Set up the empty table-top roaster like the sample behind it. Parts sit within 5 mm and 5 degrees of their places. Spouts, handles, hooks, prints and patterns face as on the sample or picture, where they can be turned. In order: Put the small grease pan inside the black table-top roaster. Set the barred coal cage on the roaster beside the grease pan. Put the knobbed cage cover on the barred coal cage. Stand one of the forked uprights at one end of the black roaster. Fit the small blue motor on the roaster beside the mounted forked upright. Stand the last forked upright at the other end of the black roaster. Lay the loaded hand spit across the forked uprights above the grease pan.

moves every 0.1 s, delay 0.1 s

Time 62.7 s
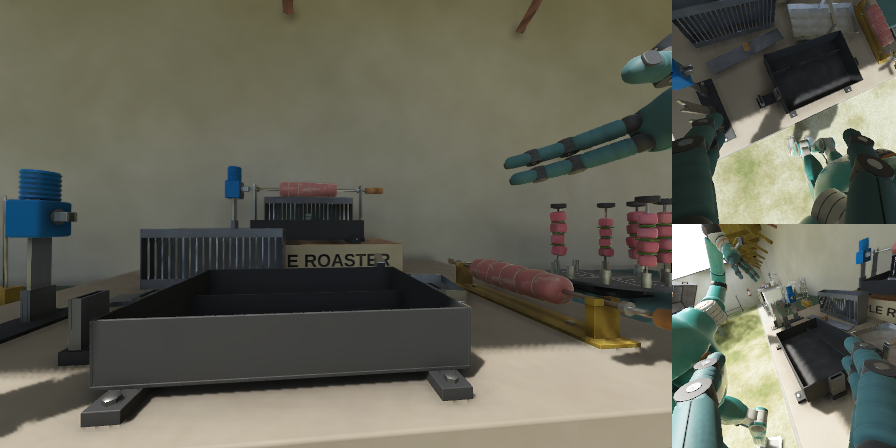C500 R554477307402517511515524596126t500425646i512574647m488574647e613522248 L425449293527590535592486464126t500575645i512426647m488426647e366446238 E513500

hold
R500497500 L500497500e500497497
R500490499e505487496 L500491499e501489493
R500481499501500500500e507475493 L500483498501500500500e500480491
R500475499e506469493 L499476497e500474491
R499470499501500500500e504466496 L499471498501500500500e500472495
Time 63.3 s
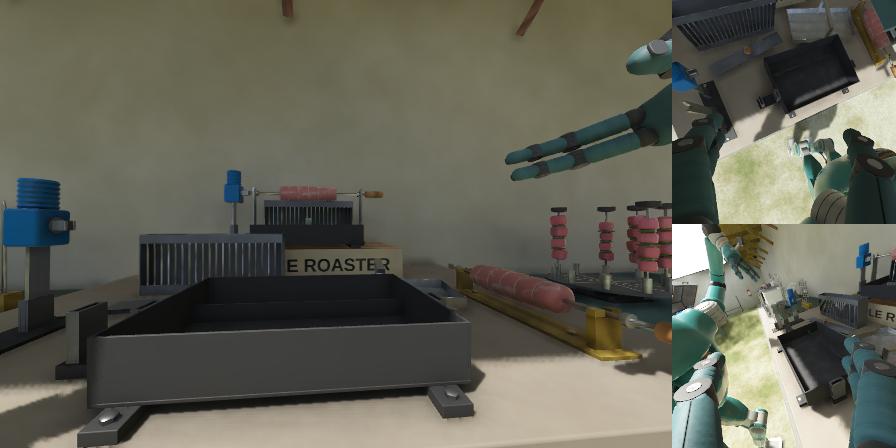C500 R554476306402517512515523596126t500425646i512574647m488574647e615522247 L425449292527590536592487464126t500575645i512426647m488426647e366446235 E513500

R500473499e502469495 L500474499e499473495
R500476499e500471494 L500477499e499474493
R500479499501500500500e498474494 L500480499e498475492
R500480500e497474494 L500480499501500500500e498475493
R500480500e497472494 L500479500e498474493
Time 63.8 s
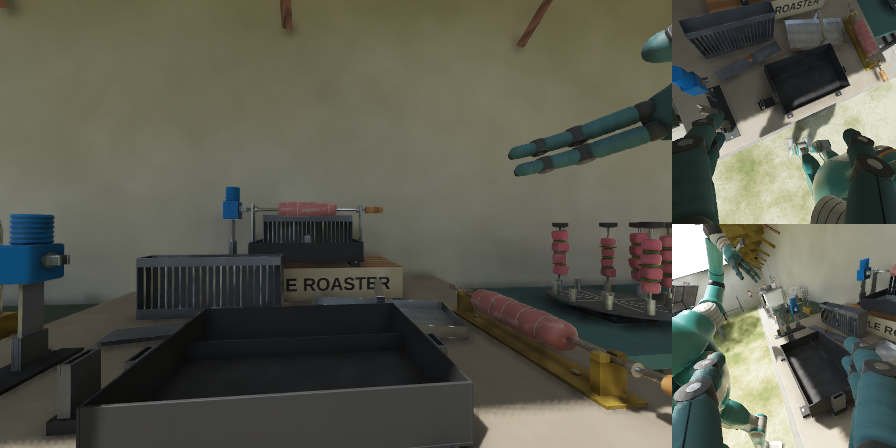C500 R553476304402517512515522596126t500425646i512574647m488574647e615519242 L424449289527589536592487464126t500575645i512426647m488426647e365445231 E513500

R500482500e496473493 L500481501e498474494
R500486501499500500500e494476492 L500485502499500500500e498474495
R501493502498500500500e492479491 L501491503498500500500e497475495
R501502503498500500500e494489493 L501499505498500500500e499484497
R500506503e497499497 L501503504e500494499
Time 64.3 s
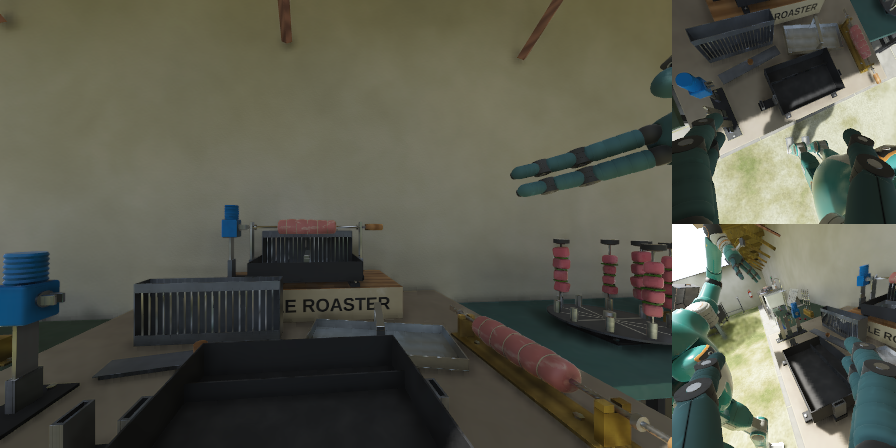C500 R553484303402517511515523596126t500425646i512574647m488574647e611520236 L424456289527590535592486464126t500575645i512426647m488426647e364445226 E513500

hold
hold
hold
E499501
E491517
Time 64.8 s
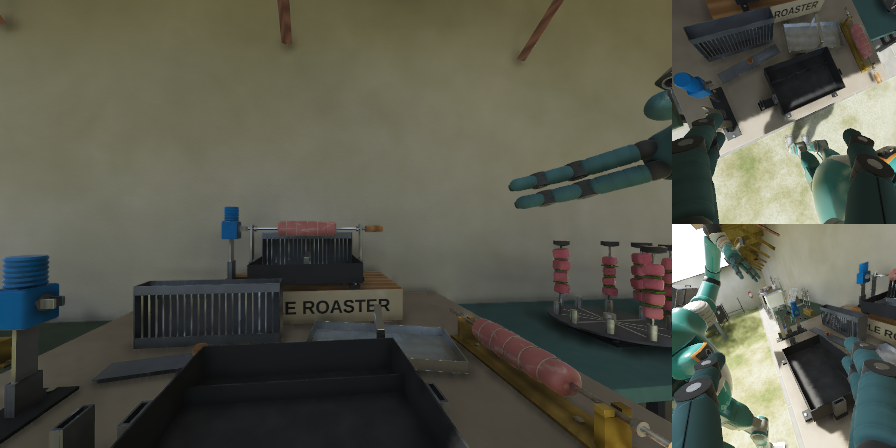C500 R553485303402517511515524596126t500425646i512574647m488574647e611520236 L424457290527590535592486464126t500575645i512426647m488426647e364445226 E513500

E476544
E460573
E452587
E457578
E472550
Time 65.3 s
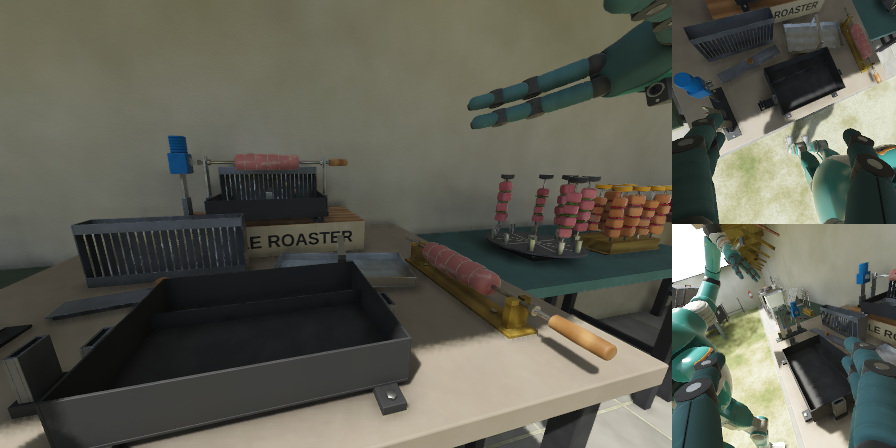C517 R540478310402517495499524597126t500425646i512574647m488574647e608513253 L415450276521590538597486479126t500575645i512426647m488426647e366438204 E504517

hold
hold
hold
hold
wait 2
R503502502498502498500t500505500i500495500m500495500
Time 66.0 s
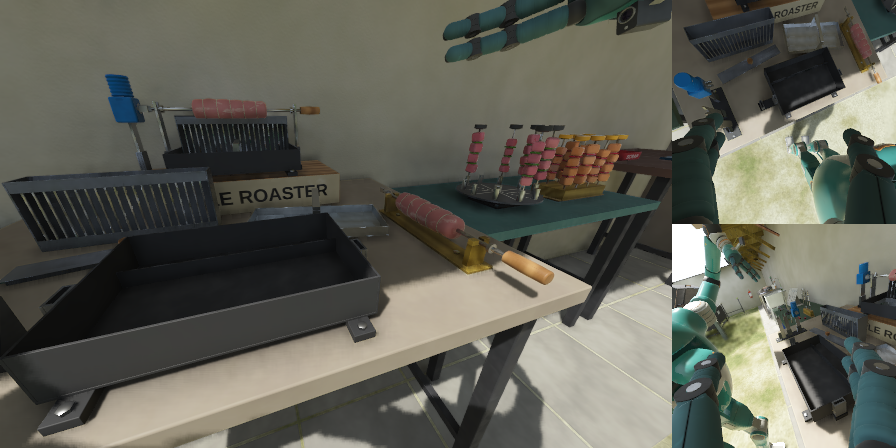C524 R534475313402517488493523597126t500425646i512574647m488574647e606510261 L412447270518590540598486486126t500575645i512426647m488426647e367435195 E500524

R506506506497505496500t500512500i500488500m500488500
R510512511496508494500t500511500i500489500m500489500
R513516515494511491500t500510499i500490499m500490499
R515518517493512490500t500507499i500490499m500490499
R515518517493513490500t500506500i500489500m500489500
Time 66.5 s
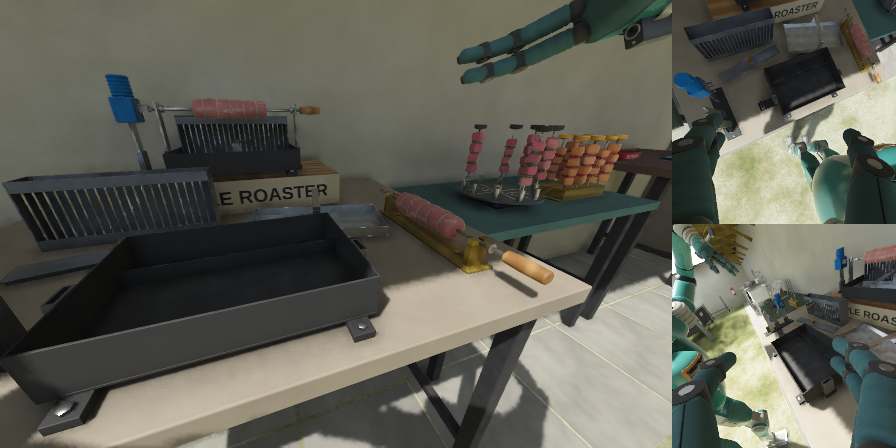C524 R540482320404529502511532594100t500440645i512557647m488557647e611507259 L412447270518590540598486486126t500575645i512426647m488426647e367435195 E500524

R515519518493513489500t500506500i500488500m500488500
R516519518493513489500t500506500i500487500m500487500
R516518518493513489500t500507500i500488500m500488500
R515519518493513489500t500508500i500488500m500488500
R515518519493513489500t500509500i500488500m500488500
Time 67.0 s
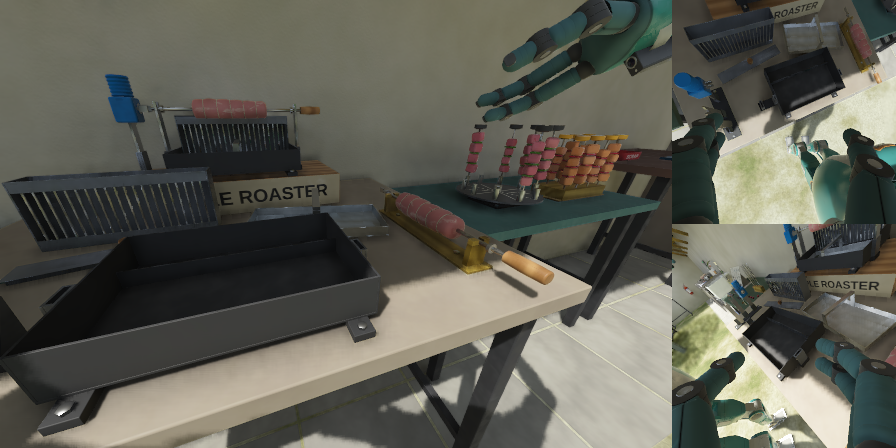C524 R547491329413547517538538584075t500449646i512541647m488541647e616503257 L412447270518590540598486486126t500575645i512426647m488426647e367435195 E500524

R515519519493513490500t500509500i500490500m500490500
R515519518493513490500t500509500i500495500m500495500
R515519518493513489500t500510500i500497500m500497500
R515518519493514489500t500511500
R514519519493514489500t500508499i500492499m500492499
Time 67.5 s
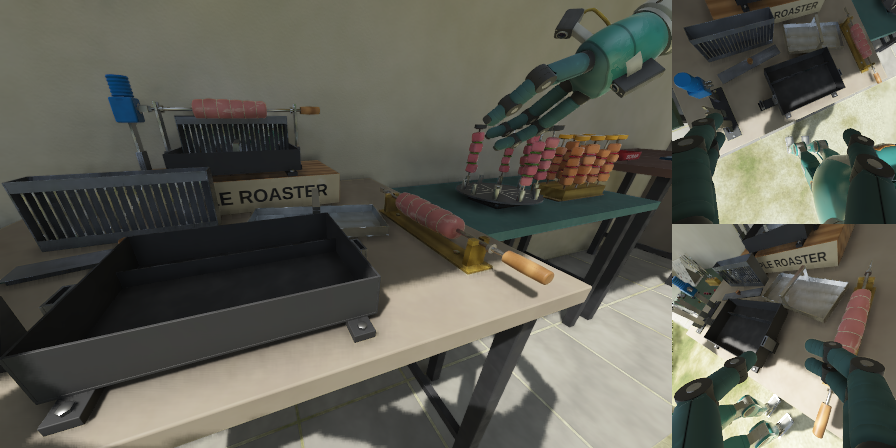C524 R556502340430565529564539566051t500463646i512531647m488531647e618497258 L412447270518590540598486486126t500575645i512426647m488426647e367435195 E500524

R515519519492513489500t500502500i500499500m500499500
R515519519493513489500t500506499i500496499m500496499
R514519519493513490500t500502500i500503500m500503500
R514519519493513490500
R515519519493513489500
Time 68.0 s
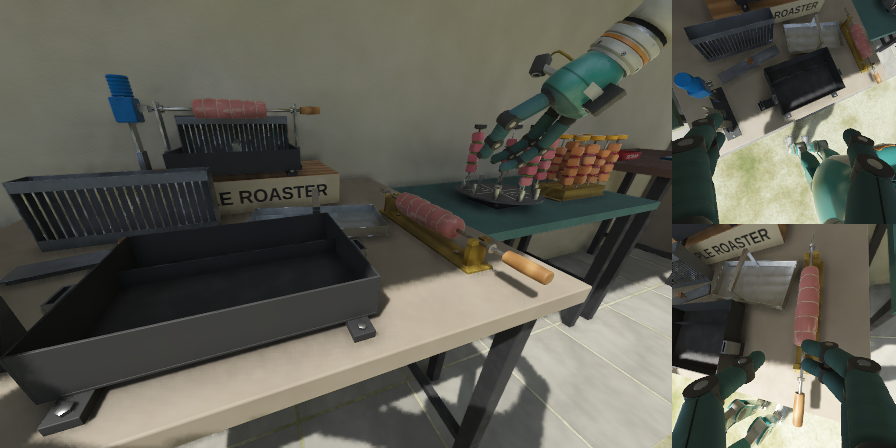C524 R565513350452581533585532543040t500471645i512527646m488527646e615492263 L412447270518590540598486486126t500575645i512426647m488426647e367435195 E500524

R514519519493513489500
R514519519493513489500
R513518517493512490500
R510514513495509492500
R506508509497506495500
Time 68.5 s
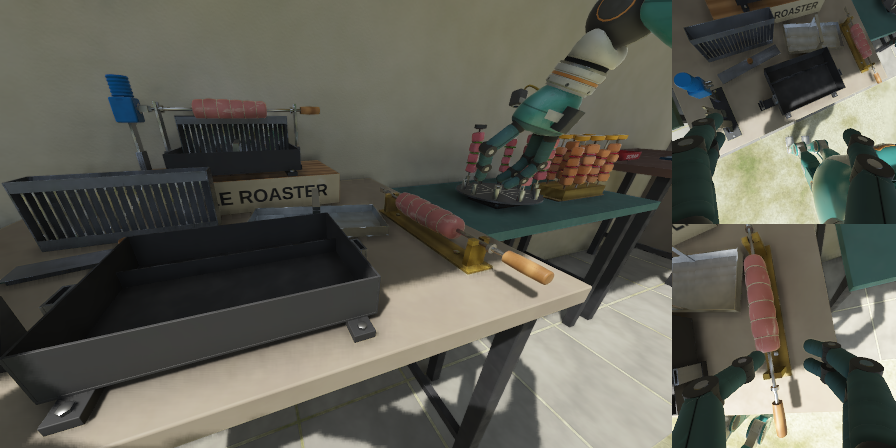C524 R573524361478593530597517517042t500470645i512529646m488529646e606488273 L412447270518590540598486486126t500575645i512426647m488426647e368435195 E500524

R503503504
hold
hold
R500500500
hold
B501502501
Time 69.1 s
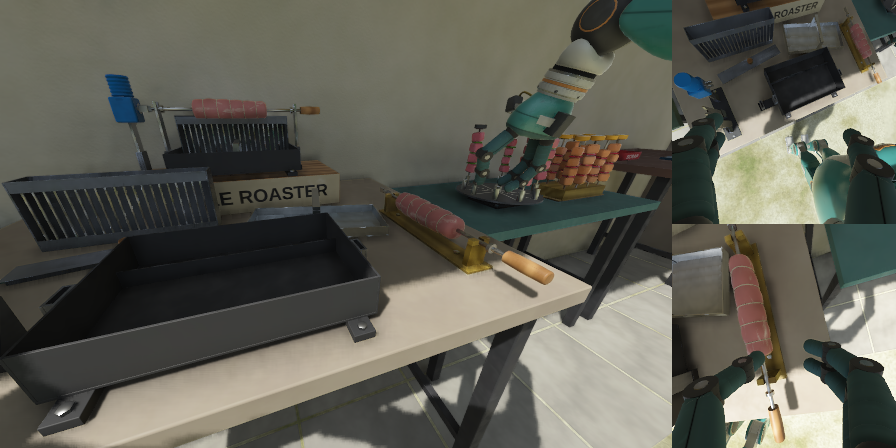C524 R574525362480594529598516515042t500470645i512529646m488529646e604487274 L412447270518590540598486486126t500575645i512426647m488426647e368435195 E500524

B502507503
B502512505
B503516506
B505521508
B506525510
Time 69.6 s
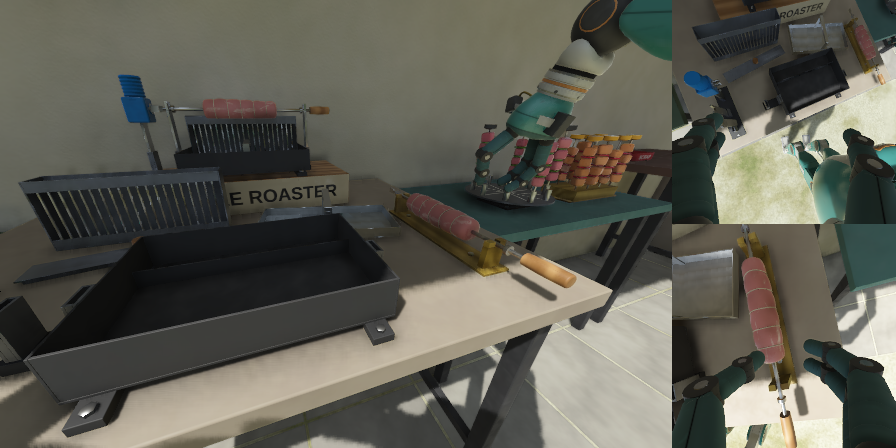C524 R574525362480594530598516515042t500470645i512529646m488529646e606487273 L412447270518590540598486486126t500575645i512426647m488426647e369435195 E500524

B506528512
B506531513
B507533513
B508535514
B508536515
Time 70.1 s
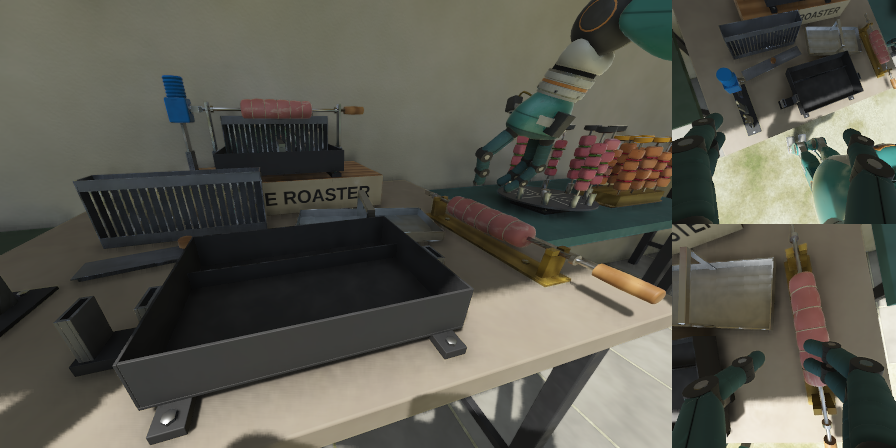C524 R574525362480594530598516515042t500470645i512529646m488529646e604487274 L412447270518590540598486486126t500575645i512426647m488426647e367435195 E500524

B508537515
B508537515
B508537515
B508536515
B507534514
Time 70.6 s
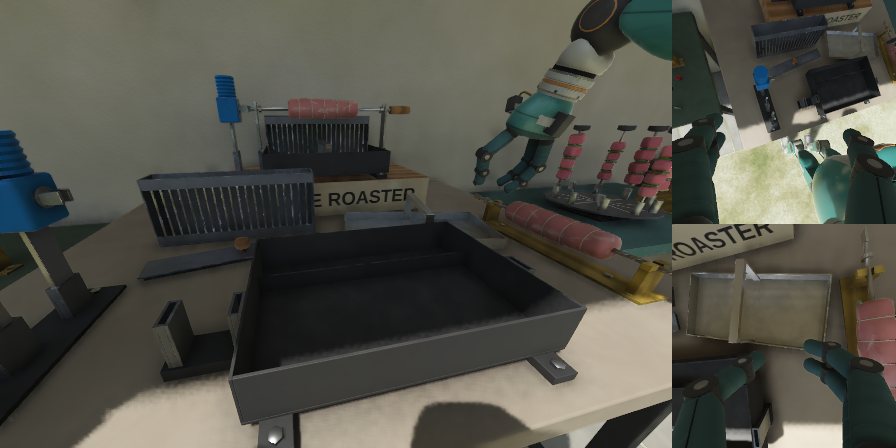C524 R574525362480594529598516515042t500470645i512529646m488529646e607487273 L412447270518590540598486486126t500575645i512426647m488426647e370435195 E500524

B507532513
B506529512
B506525510
B505521509
B504517507
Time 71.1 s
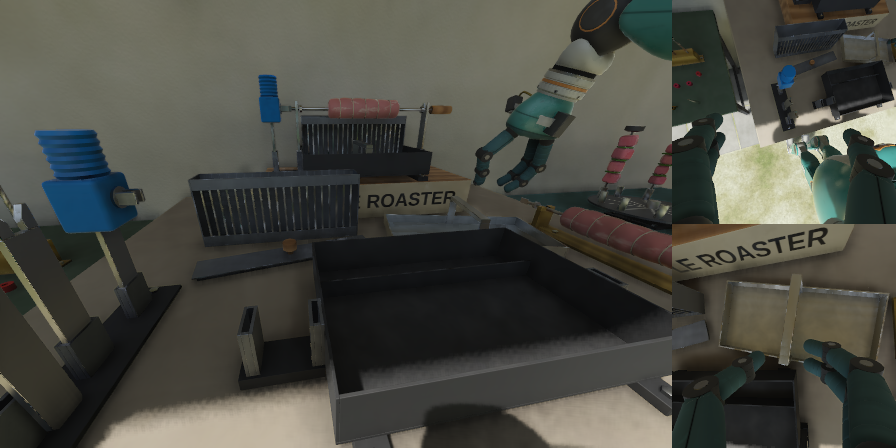C524 R574525362481594529598516515042t500470645i512529646m488529646e606487273 L412447270518590540598486486126t500575645i512426647m488426647e369435195 E500524

B503513505
B502508503
B500504502
hold
hold
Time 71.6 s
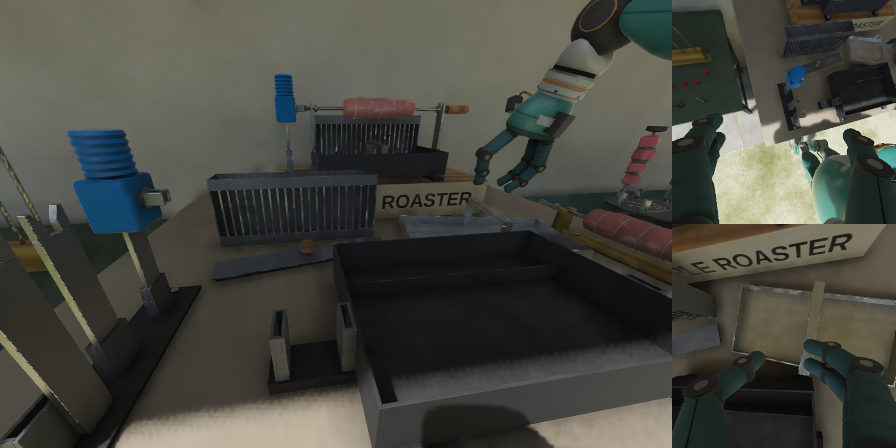C524 R574525362481594529598516515042t500470645i512529646m488529646e605487274 L412447270518590540598486486126t500575645i512426647m488426647e368435195 E500524

hold
hold
R502501503499502499500
R504502506498504497500
R507504511496506494500
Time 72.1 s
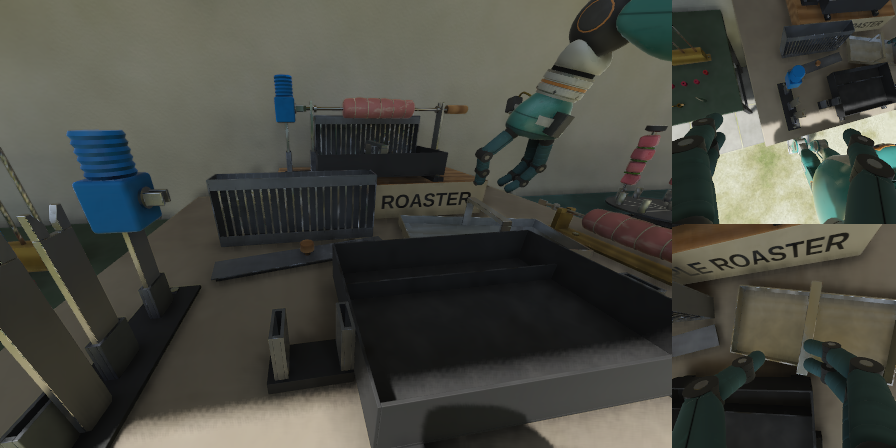C524 R574525363482594529598515513042t500470645i512529646m488529646e604487274 L412447270518590540598486486126t500575645i512426647m488426647e368435195 E500524

R511507516495509492500
R512511518494510492500
R511515517495510492500
R507516511497507494500
R504514505498504497500
